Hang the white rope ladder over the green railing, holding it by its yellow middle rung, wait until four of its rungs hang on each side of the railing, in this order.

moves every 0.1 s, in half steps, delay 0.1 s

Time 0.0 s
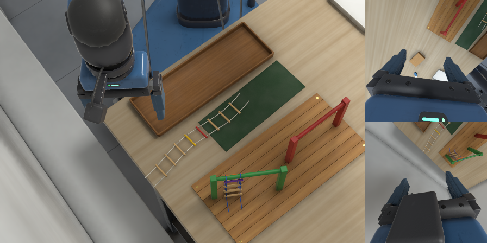C566 R463707346502599489600498501094e445671428 L580716374501599488419508558094e552684451

hold
R500504500 L500504500
R500516500e500516500 L500516500e500516500
R500530500e500534500 L500532500e500534500
R500544500e500544500 L500544500e500542500
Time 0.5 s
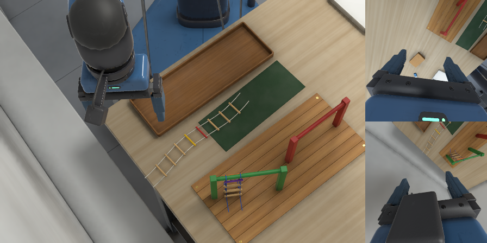C566 R463711346502599489600498501094e445675428 L580720374501599488419508558094e552688451

R500552500e499544503 L500550500e499542503
R500546500e499542503 L500546500e499542503
R500540500e500540500 L500540500e500540500
R501538502e500540500 L500538500e500540500
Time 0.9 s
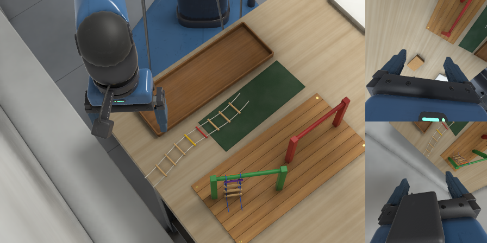C566 R463722346503599489600498501094e445684428 L580731373501599488419508558094e552697451

R501538502e500540500 L498538501e500540500
R500538500e500540500 L500538500e500540500
R500536500e500540500 L500536500e500540500
R500528500e501538497 L500526500e501540497
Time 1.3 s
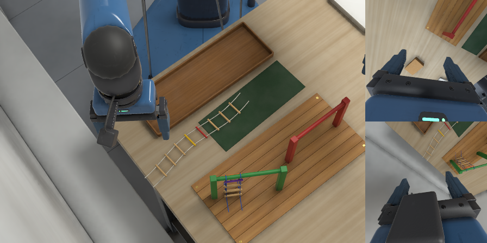C566 R463730346502599489600498501094e445693428 L580740374501599488419508558094e552706451

Re501522497 L500510500e501524497
hold
L501500502
hold
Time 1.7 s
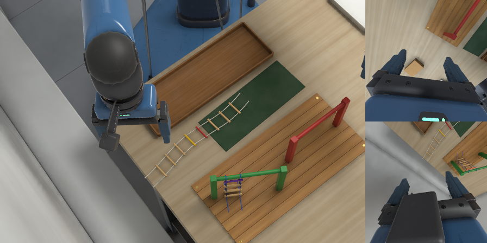C566 R463732346502599489600498501094e445696428 L580741373501599488419508558094e552709451

hold
R504506503498510496496
R507510505496520493486
R515516510495538487500
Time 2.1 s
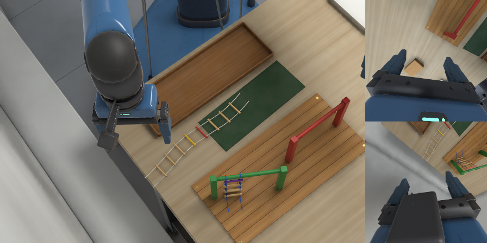C566 R464733347505599486599493490090e444697429 L580741374501599488419508558094e552709451

R523524517494556480472
R532528522495572473500
R537530523494582467483
R538530525497586463500
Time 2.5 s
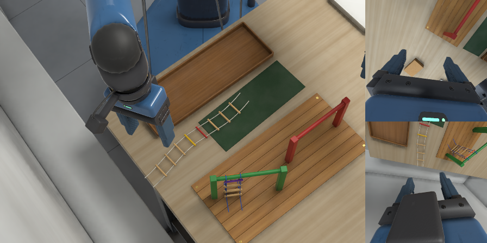C566 R472740351516596476574472439052e443703439 L580741374501599488419508558094e552709451

R538528525501586459486
R538528525504584455500
R535530524506582452489
R533534524510580450500
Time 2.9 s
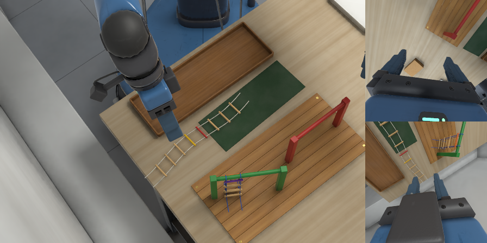C566 R479746356528590466519460410028e441709452 L580741374501599488419508558094e552709451

R530538523512580449496
R525544518515576447500
R519550515519572445500
R510552511519562450500
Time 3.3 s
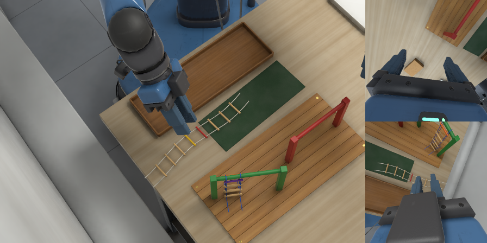C566 R485755360539580456451477416024e438712463 L580741374501599488419508558094e552709451

R504550507515552456500
R501538502509534470500
R498524501505518484500
R498512501503508492500
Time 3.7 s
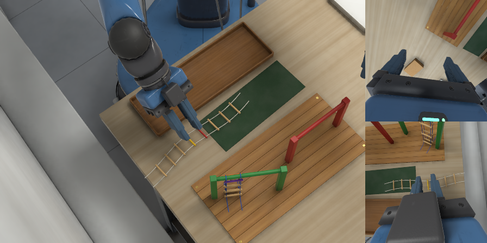C566 R485764361545574450427499432024e437713467 L580741374501599488419508558094e552709451

hold
R500500500
hold
R500500500
R500506500
R500516500
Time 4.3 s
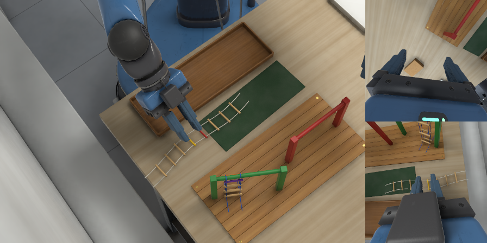C566 R485765361545574450426500433024e437713467 L580741374501599488419508558094e552709451

R500528500
R500536500500502500500
R500532500
R500524500
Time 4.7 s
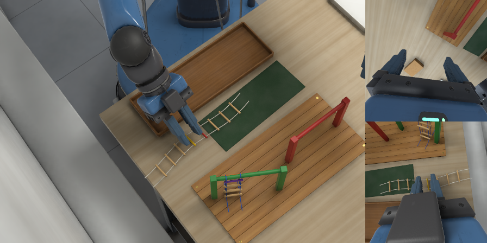C566 R485772361545574450426500433024e437713466 L580741374501599488419508558094e552709451

R500518500
R501512502
hold
R500504500
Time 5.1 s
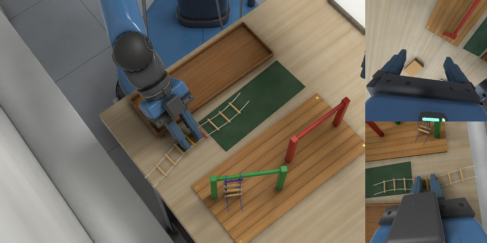C566 R485775361545574449425500433024e437713465 L580741374501599488419508558094e552709451

hold
R500504500500500500477
hold
hold
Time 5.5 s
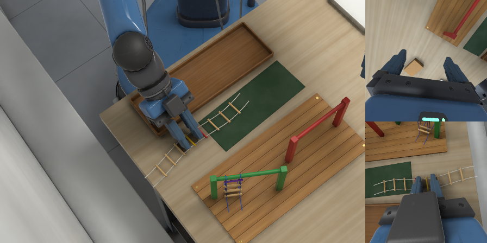C566 R485775361545573449425500433021e437713465 L580741374501599488419508558094e552709451

hold
R500504500
hold
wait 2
R500498500
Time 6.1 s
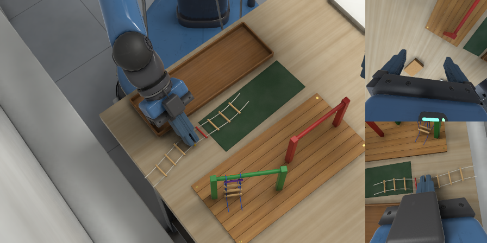C566 R485775361545573449425500433003e437713466 L580741374501599488419508558094e552709451

R500490500
R502472499
R500454500
R501444502
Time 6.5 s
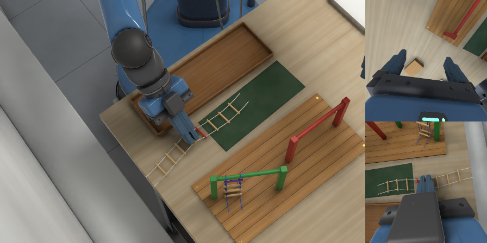C566 R485769361545574449425500433003e437713467 L580741373501599488419508558094e552709451

R500440500
R500442500
R500448500
R500456500
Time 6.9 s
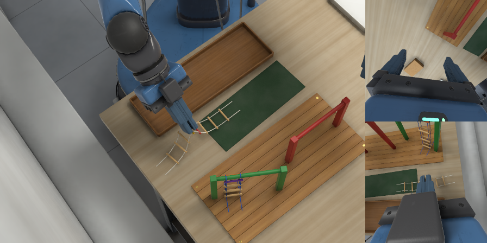C566 R485756361545574449425500433003e437713468 L580741374501599488419508558094e552709451

R502462499
R502464499
R500464500
R500466500
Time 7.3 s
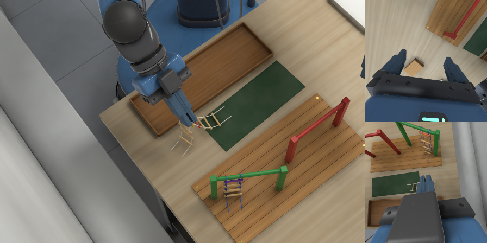C566 R485748361545574449425500433003e437713467 L580741374501599488419508558094e552709451

R500468500
R500468500
R500466500
R500466500501496502500
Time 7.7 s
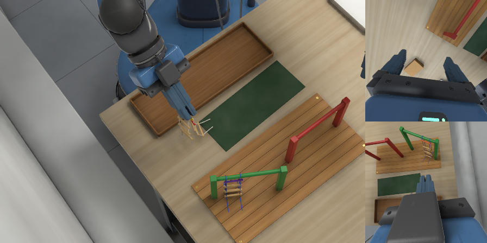C566 R485741361545574449425500433003e437713466 L580741374501599488419508558094e552709451

R502466499499492503500
R505464497496486505500
R509464495492480506500
R516464492490470507500
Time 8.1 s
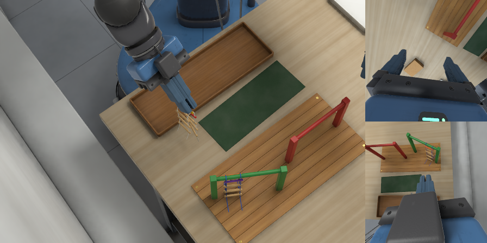C566 R487732360548574453435494424003e438712463 L580741374501599488419508558094e552709451

R526462484487462509500
R535464477483454511500
R546464471482450509500
R553462463480448508500
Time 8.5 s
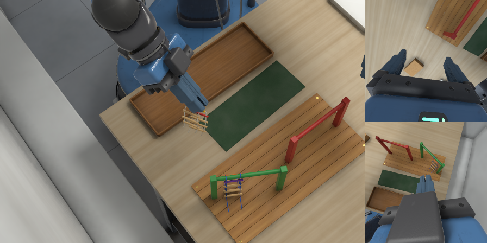C566 R494725356557572461462481409003e441709451 L580741374501599488419508558094e552709451

R557462459479448507500
R560464455479454504500
R562466454482460500500
R558472456486468498500
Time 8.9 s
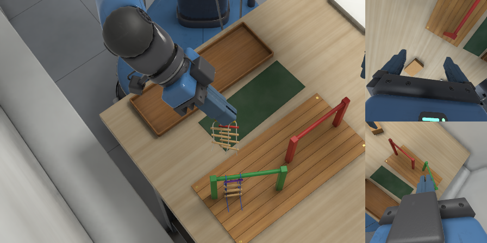C566 R508717346567569473498466406003e447700435 L580741374501599488419508558094e552709451

R553480459488476499500
R543488466493484499500
R534494471496492500500
R525496478
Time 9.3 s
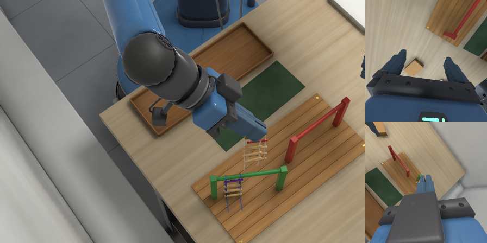C566 R518714337570568479510460409003e452692424 L580741374501599488419508558094e552709451

R516498487
R508500494500500500500
R504500498
hold
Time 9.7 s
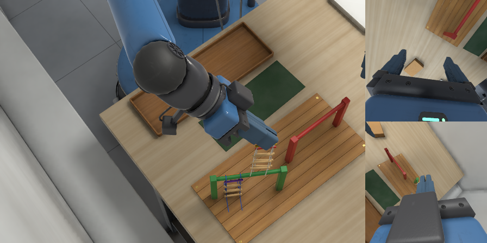C566 R520714335570568479511460409003e453689422 L580741374501599488419508558094e552709451

hold
hold
hold
hold
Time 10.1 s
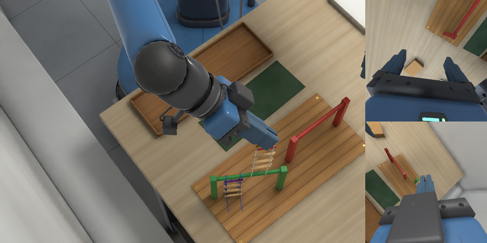C566 R520714336570568478511460409003e453689422 L580741374501599488419508558094e552709451

R500498500
hold
hold
hold
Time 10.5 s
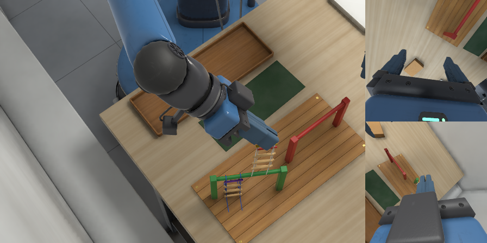C566 R520714335570568478511460409003e453689422 L580741374501599488419508558094e552709451

hold
hold
hold
hold
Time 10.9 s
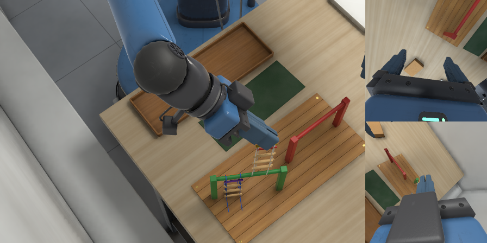C566 R520714335570568478511460409003e453689422 L580741374501599488419508558094e552709451

hold
hold
hold
R500506500
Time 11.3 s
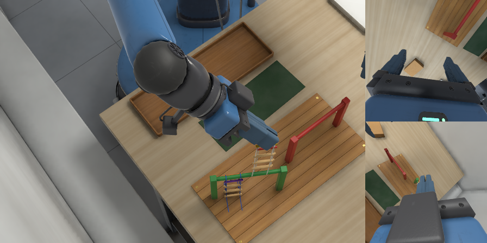C566 R520714335570568478511460409003e453689422 L580741374501599488419508558094e552709451

R500514500
R498524501
R499534503
R499546503
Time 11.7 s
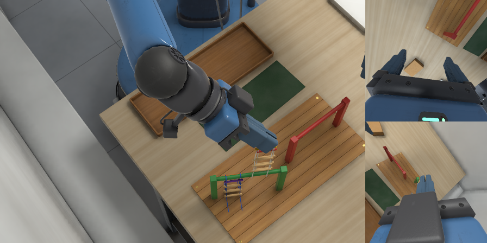C566 R520719336570568479511460409003e453690423 L580741374501599488419508558094e552709451

R501552502
R500554500
R499556498498500501500
R500552491
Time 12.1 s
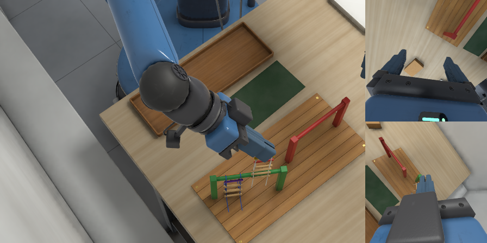C566 R520733335570568478511460409003e453691424 L580741374501599488419508558094e552709451

R502546483
R501536481
R501532484
R500526491
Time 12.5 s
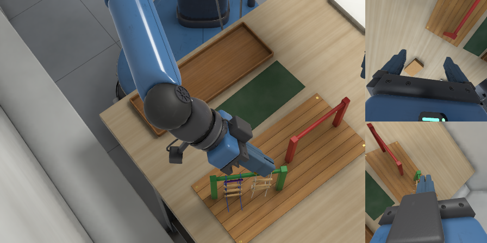C566 R521741332570568478511460409003e454686419 L580741374501599488419508558094e552709451

R499520498
R499516503
R501510502
R501504502
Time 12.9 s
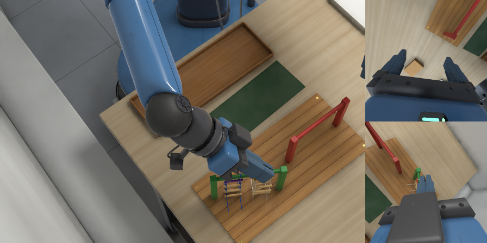C566 R521745332570568478511460409003e455685418 L580741374501599488419508558094e552709451

hold
R500500500
hold
hold
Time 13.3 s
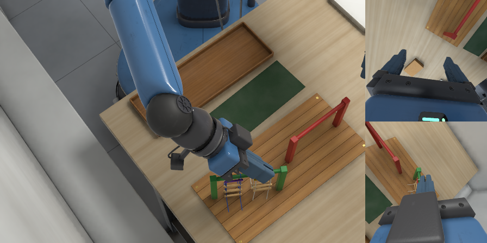C566 R521745332570568478511460409003e455684418 L580741374501599488419508558094e552709451

hold
hold
hold
hold
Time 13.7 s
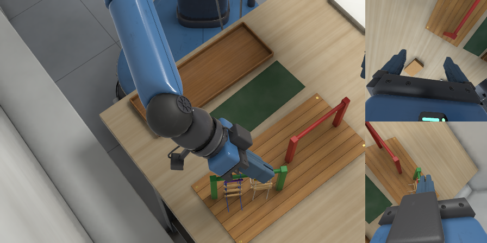C566 R521745332570568478511460409003e455684418 L580741374501599488419508558094e552709451

hold
R500500500500500500513
hold
hold
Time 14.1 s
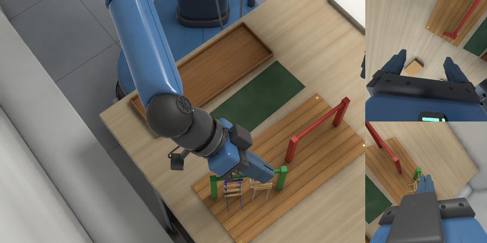C566 R521745332570568478511460409003e455684418 L580741374501599488419508558094e552709451

hold
hold
hold
hold
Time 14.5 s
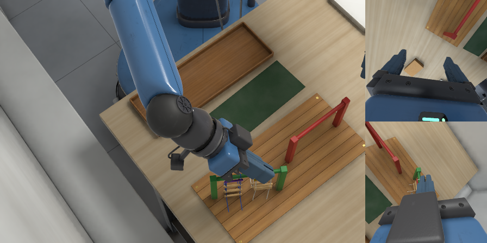C566 R521745331570568478511460409015e455684417 L580741374501599488419508558094e552709451

hold
R499498503
R499490503
R498478501
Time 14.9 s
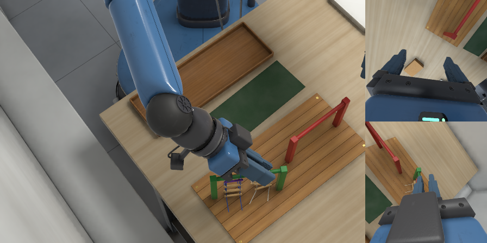C566 R521744332570568478511460409016e454685418 L580741374501599488419508558094e552709451

R486460503
R471444506500500500540
R459440508500500500540
R449446511501500497540
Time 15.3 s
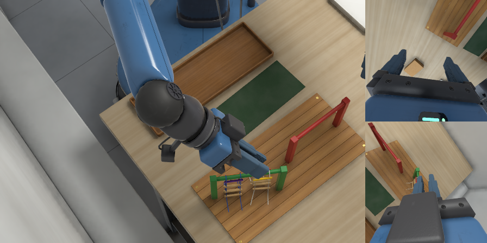C566 R513731333570568478510459409016e451690422 L580741374501599488419508558094e552709451

R455462508502500499540
R471478506500498500540
R488490502500498500540
R496496500500500500540 L500500500
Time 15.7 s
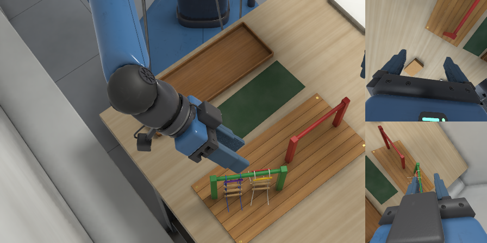C566 R508727334570568478511460409054e447693424 L580741374501599488419508558094e552709451

R500498500500500500540
hold
hold
hold
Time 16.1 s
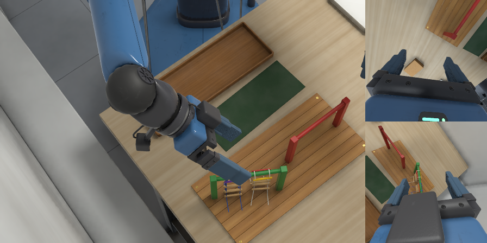C566 R508727334570568478511460409094e447693424 L580741374501599488419508558094e552709451

hold
R500500500
hold
hold
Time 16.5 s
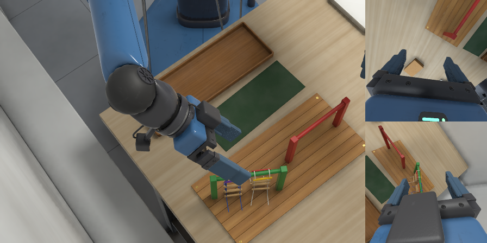C566 R508727334570568478511460409094e447693424 L580741374501599488419508558094e552709451

hold
hold
hold
hold
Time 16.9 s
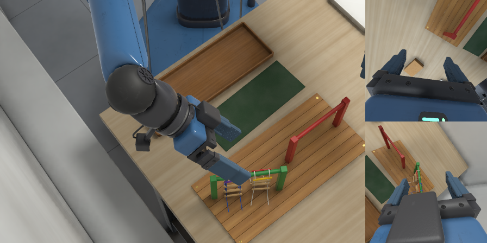C566 R508727334570568478511460409094e447693424 L580741374501599488419508558094e552709451

hold
hold
hold
hold
